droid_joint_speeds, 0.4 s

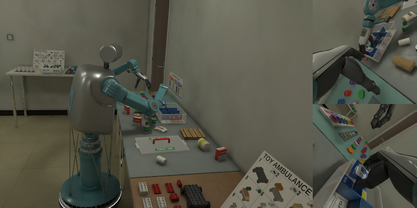R joints 70 1 -50 74 59 -59 -31, 603 116 872, 26 22 -94, 19 94 27, 40, tips 15 18 125, 21 73 125, 4 73 125. L joints 71 62 -36 127 79 -83 21, 475 233 972, 0 0 -100, -82 57 0, 96, tips 15 12 123, 21 -106 124, 4 -106 125. Torso joints 201. Base. Camera -259 -1683 1482, 40 87 -30, 92 -40 7

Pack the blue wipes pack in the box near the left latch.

[-0.02, 0.00, 0.00, 0.00, -0.01, 0.01, -0.01, 0.61, 0.000, 0.000, 0.000, 0.000, 0.000, 0.000, 0.000, 0.000, 0.000, 0.00, 0.00, 0.00, 0.00, 0.00, 0.00, 0.00, 0.00, 0.000, 0.000, 0.000, 0.000, 0.000, 0.000, 0.000, 0.000, 0.000, 0.000, 0.000, 0.000, 0.000]
